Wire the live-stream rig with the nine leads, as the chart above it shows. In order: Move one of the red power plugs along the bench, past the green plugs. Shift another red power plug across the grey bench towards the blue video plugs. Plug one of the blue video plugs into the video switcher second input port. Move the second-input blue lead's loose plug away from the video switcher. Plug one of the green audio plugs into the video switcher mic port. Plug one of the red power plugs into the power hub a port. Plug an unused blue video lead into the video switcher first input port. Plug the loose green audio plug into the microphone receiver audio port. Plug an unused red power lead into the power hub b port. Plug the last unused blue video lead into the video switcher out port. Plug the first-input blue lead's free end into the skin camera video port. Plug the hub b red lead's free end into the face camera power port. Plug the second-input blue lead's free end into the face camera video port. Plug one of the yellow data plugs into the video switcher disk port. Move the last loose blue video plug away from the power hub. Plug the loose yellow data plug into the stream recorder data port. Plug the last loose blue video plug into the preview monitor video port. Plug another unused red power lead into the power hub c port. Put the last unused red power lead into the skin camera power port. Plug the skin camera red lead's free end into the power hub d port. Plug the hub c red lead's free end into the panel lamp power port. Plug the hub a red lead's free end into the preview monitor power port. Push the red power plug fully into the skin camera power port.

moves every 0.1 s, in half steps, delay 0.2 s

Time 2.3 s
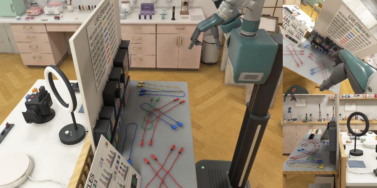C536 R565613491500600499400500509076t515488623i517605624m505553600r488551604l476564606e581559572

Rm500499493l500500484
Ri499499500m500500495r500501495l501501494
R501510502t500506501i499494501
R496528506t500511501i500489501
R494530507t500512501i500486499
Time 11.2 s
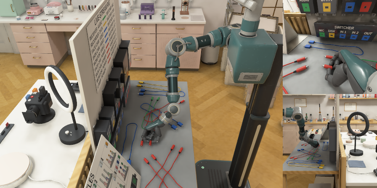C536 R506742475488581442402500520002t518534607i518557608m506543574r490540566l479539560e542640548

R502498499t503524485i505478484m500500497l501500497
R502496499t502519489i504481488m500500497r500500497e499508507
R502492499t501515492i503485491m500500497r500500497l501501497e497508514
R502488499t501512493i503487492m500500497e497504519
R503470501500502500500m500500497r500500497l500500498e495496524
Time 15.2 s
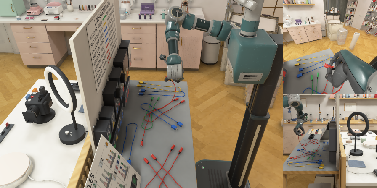C536 R535692553461581544575500566001t518535606i519557609m506546561r490544555l478543550e544610577

R521520545500538500500
R520522544500540500500
R518522544500540500500
R517524545500538500500
R517526545500538500500
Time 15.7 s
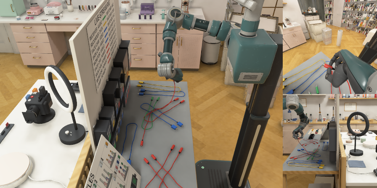C536 R540697564478581554593500538001t518535606i519556609m506545562r490543555l478542550e545614590

R516532543500538500500e516534554
R513534542500538500500
R511538541500538500500
R512538540500540500500
R512538540500540500500
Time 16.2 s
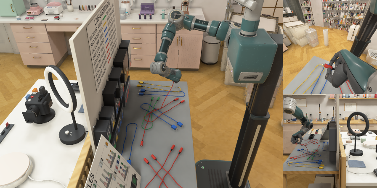C536 R544705577498581558600500503001t518535606i519556609m506545562r490543555l478542550e549621604

R511538541500538500500
R511540541500538500500
R511546543500536500500
R513554542500534500500
R511556537500528500500e526556532
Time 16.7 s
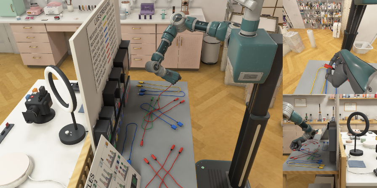C536 R547715588519581555594500467001t518535606i519556609m506545562r490543555l478542550e555629615

R509554527501520502500
R507536517501512502500
R504514505
R502500499500500500500
R501498497
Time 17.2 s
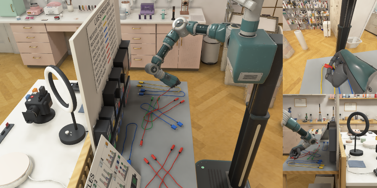C536 R550729598531581549584500446001t518535606i519556609m506545562r490543555l478542550e560639622

hold
hold
R512504508
R523510523500502500500
R533518538500504500500e536520535
R541522546500506500500e542522539
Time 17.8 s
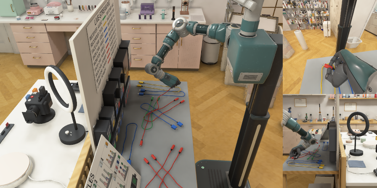C536 R550729598531581549584500446001t518535606i519556609m506545562r490543555l478542550e561640622

R541528546500506500500e537518532
R533532538e532520524
R522532521500502500500e523528514
R510530509e512528504
R503520501
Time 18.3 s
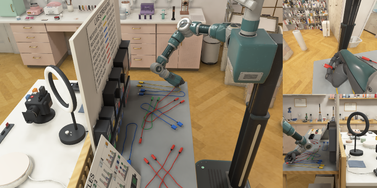C536 R559736609533582547582500443001t518535606i519556609m506545562r490543555l478542550e570644631

R501508497
hold
hold
R501500497t501511494i502488492r500500501l500500501
R501502497t500505498i501494497
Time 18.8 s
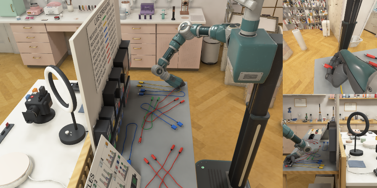C536 R560741611534581547582499443001t518535606i519556609m506545562r490543555l478542550e571648631

Rt500499500i499500500r500500499l500500499
Ri497501500r500500499l500500499
Rt500498500i499502500
Rt500498500i499503500
Rt500496500i499504500
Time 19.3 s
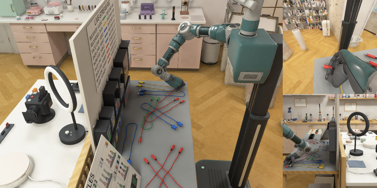C536 R560741611534582547582499442002t518534607i519557609m506545562r490543555l478542550e571649631

Rt500494501i499508499m500499505r500499504l501499503
Rt499496500m500499509r500498508l501498506
Rm500499509r500498507l501498505
Rm500500506r500499503l501498506
Rm500500504r500500502
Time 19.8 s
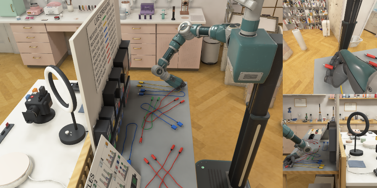C536 R560741611534582547582500443012t518528607i518565608m506544566r490542558l478541552e571649631

R502488499t500501500i500499500r500500503l500500504
R501460497m500500502l500500502
R497440488501494502500
R486440467501480502500r500500502
R475452450502470499500
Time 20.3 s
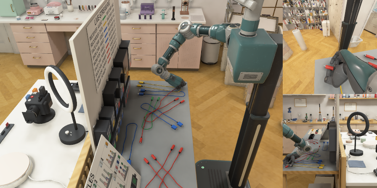C536 R560740611534582547582499443012t517528607i517566608m506543573r490541564l479539559e572647632

R468466440502464499500
R468478440500462500500
R471482441500462500500
R469484441500462500500
R468488440498462501500
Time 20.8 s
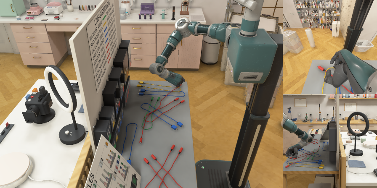C536 R553727599519582554594500466011t517528607i518566608m506543574r490541566l479539559e564642625

R470494439498462501500e454496437
R470498439500462500500e458498435
R469500441500462500500
R471502441500462500500
R471502441500462500500
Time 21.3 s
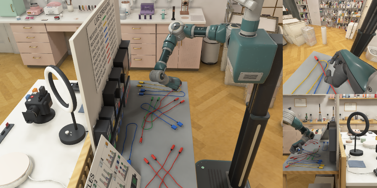C536 R545724585501582557600500497011t517528607i518566608m506543574r490541566l479539559e552641609

R471502441498462501500
R469502441498462501500
R469500441500462500500
R469500441500462500500
R469498441500462500500
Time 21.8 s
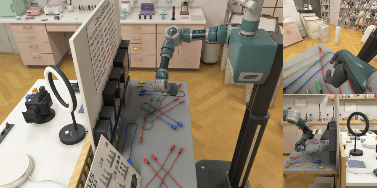C536 R535725568480582553593500536011t517528607i518566608m506543574r490541566l479539559e545642593

R471498441500462500500
R471498441500462500500
R469500441498462501500
R469498441498460501500
R469498441500460500500e499508461
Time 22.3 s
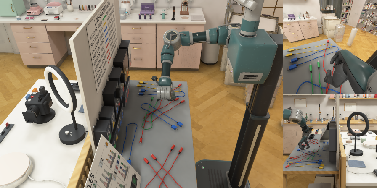C536 R526725552463583543575500566011t517528607i518566608m506543574r490541566l479539559e541642577

R469498441500462500500e502526469
R470500443500462500500e505534481
R470498443500462500500e506532482
R470498443500462500500e506532484
R470498443498462501500e506530482
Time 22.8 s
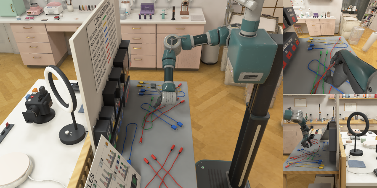C536 R516725536451583526547500588011t517528607i518566608m506543574r490541566l479539559e541646567

R468498444498462501500e506528489
R468496444500462500500e506528484
R470496443500462500500e508526488
R470496443500462500500e508522492
R468496444500460500500e508524492
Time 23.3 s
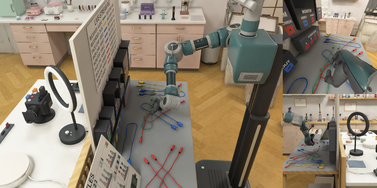C536 R507724520445583508514500599011t517528607i518566608m506543574r490541566l479539559e543653563

R469496446498460501500e507524497
R473496451498462501500e507524501
R475498456500462500500e508524508
R478498462500462500500e509524516
R479496465498462501500e510526520
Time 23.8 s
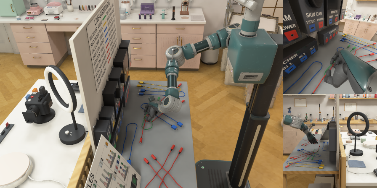C536 R500723506446584490482500598011t517528607i518566608m506543574r490541566l479539559e545660561

R482498466498462501500e511528521
R482498468501462502500e506516519
R484496472501460502500e495492519
R486496478500460500500e485462521
R492498486500462500500e482450525
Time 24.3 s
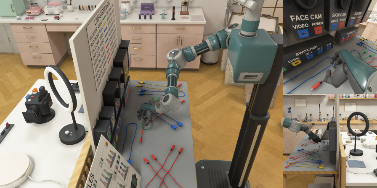C536 R493723495454584471446500584011t517528607i518566608m506543574r490541566l479539559e547666565

R498498494500462500500e488460533
R500500500500462500500
R500498500500462500500
R500498500500462500500
R500500500500462500500
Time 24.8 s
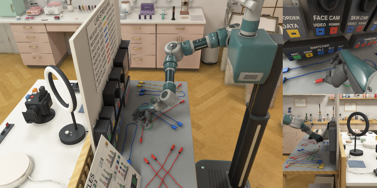C536 R492722491467584457420500560011t517528607i518566608m506543574r490541566l479539559e544657573

R500500500500462500500
R500498500502462499500e505492537
R500498500502462499500
R499500498500462500500
R499500498500462500500
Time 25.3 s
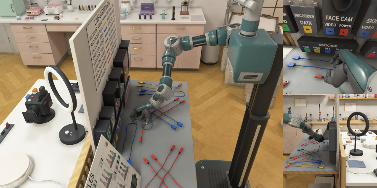C536 R492722491484584449404499529011t517528607i518566608m506543574r490541566l479539559e544653583

R500504496502462499500
R501512493500468500500e499494503
R503530486500480500500e502524490
R502538484500490500500e505534485
R504524488e504524490
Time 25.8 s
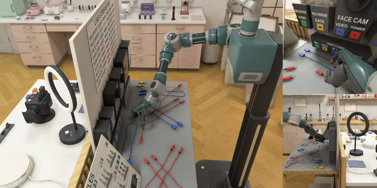C536 R492724490502585447400500495011t517528607i518566608m506543574r490541566l479539559e544649587

hold
hold
hold
R506518478
R509536459500502500500
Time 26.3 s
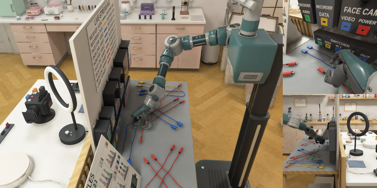C536 R492729488505585447400500491011t517528607i518566608m506543574r490541566l479539559e545653586

R511550454500504500500
R511552463
R508546477500502500500
R502534490
R502518499
